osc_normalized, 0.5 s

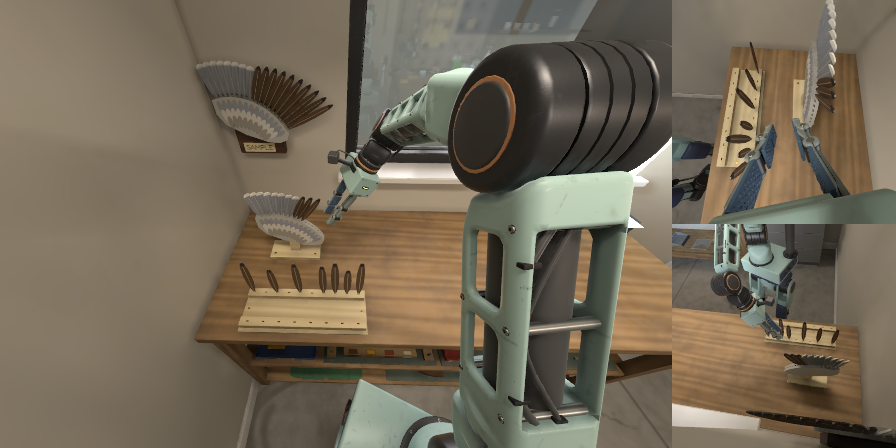R 438 379 291, -17 44 -88, 77 61 16, 30. Base. Head 24 45. Camera -6 168 736, 65 29 -71, 41 -91 0

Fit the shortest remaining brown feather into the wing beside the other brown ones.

[-0.329, -0.396, -0.130, -0.406, -0.069, -0.314, 0.57, 0.000, 0.000, 0.000, 0.000, 0.000]
